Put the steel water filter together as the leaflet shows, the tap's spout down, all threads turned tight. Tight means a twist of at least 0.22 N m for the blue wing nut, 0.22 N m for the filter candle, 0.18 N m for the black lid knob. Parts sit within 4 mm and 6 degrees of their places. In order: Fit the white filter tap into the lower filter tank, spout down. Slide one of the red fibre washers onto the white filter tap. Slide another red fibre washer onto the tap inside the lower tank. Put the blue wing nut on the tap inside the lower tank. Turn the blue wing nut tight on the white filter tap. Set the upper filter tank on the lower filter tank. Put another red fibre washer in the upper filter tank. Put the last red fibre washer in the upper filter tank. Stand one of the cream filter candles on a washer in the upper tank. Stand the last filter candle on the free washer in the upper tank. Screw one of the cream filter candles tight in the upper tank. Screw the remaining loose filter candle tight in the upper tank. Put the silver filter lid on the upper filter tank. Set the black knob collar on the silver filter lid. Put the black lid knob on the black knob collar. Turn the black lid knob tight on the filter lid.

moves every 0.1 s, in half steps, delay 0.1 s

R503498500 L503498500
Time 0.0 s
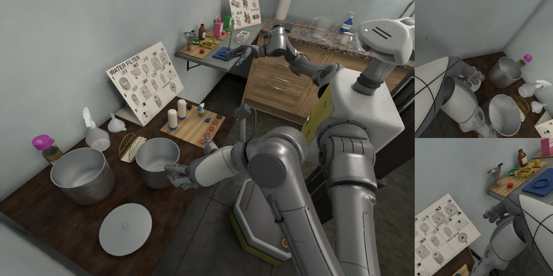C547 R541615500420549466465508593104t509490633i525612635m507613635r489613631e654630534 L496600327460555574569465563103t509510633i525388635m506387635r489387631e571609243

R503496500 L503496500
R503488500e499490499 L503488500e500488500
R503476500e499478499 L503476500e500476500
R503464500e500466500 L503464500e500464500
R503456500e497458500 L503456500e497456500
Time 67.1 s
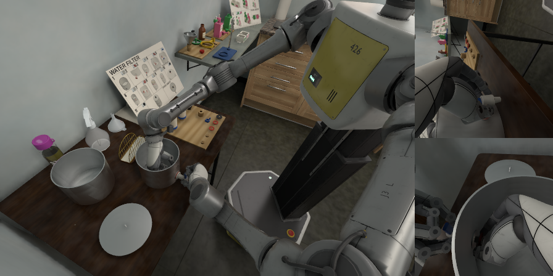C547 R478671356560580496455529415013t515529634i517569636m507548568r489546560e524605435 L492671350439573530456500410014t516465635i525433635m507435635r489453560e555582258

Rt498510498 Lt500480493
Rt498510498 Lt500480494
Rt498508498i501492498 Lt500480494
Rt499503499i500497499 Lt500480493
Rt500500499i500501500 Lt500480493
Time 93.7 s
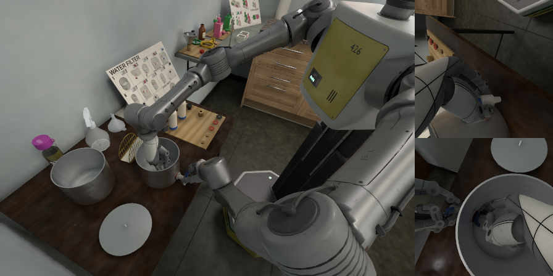C547 R476663368559572536468562428000t527586601i531618631m505543570r489540563e515588427 L493671350422562493462443428013t516464634i525433635m506436635r489453560e531562278

R504500504 L505506507436498531500t499472489e447512611
L507508507443498527500t499473489e471542585
R501500501 L506506505457498520500t499472489e487548559
R494498503i499502499 L506502503476498511500t499472489e496532531
R490496505500500500500 L504500501500498500500t499472489e509518487
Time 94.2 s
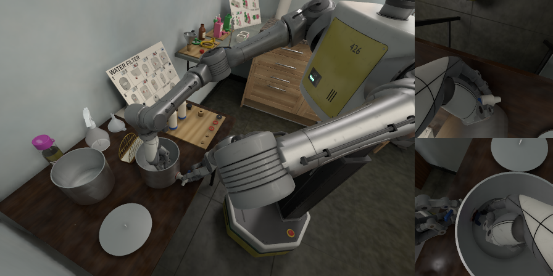C547 R476664368559573536468562428000t527586601i531620631m505543570r489540563e515588426 L493671350411536472477412458013t516464634i525433635m506436635r489453560e524568297

R487492505 L501496499526500486500t499473489e532514429
R492488503i500498500 L500494494547500475500t499473489
R496484502i501498501 L498492490562500467500t499473489
R502482504i501498501 L497490492571500464500t499473490
R505482507 L495492490575500463500t499473490
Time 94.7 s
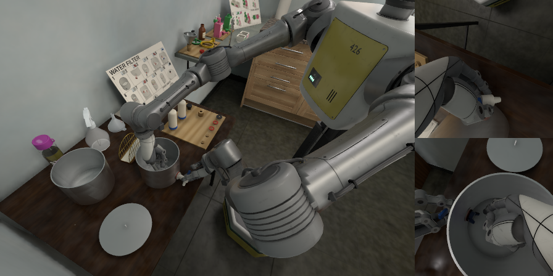C547 R473661368559573536468562428000t527586601i531619631m505543570r489540563e515586425 L493671350423563492462443427013t516464634i525433635m506436635r489453560e536568273

R506484508 L494494489576502464500t498473490
R508484510 L495496487576502464500t498473490
R508486512 L495498487578500462500t498473489
R508488512 L492500488578500462500t498473489
R509488514 L494502489576500464500t498473489
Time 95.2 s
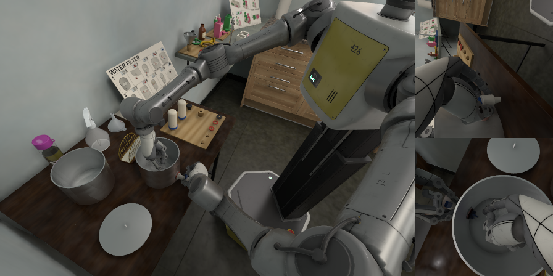C547 R474658370559573536468561428000t527586601i531619631m505543570r489540563e514586431 L492671349445576535454507412013t516464634i525433635m506436635r489453560e551580260

R508490515 L494502489576500464500t498473490
R509494514 L495504490572500466500t498473490
R506496508 L497504492564498469500t498473490
L498504496548498477500t498473489
L500500500526498489500t498473489
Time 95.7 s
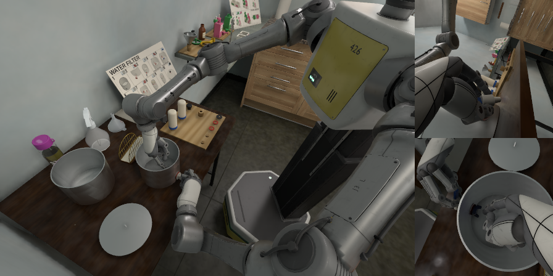C547 R475657373559573536468561428000t527586601i531619631m505543570r489540563e513586435 L492671348466554577466569436013t516464634i525433635m506436635r489453560e552599272

L501498501t498473489
Lt497479492i498514495m500506497
L501498501t496482494i498512496m501505498
R506498503500498500500 L503498503501498501500t496481494
R514498499500496500500 L506498505501492501500t496481494
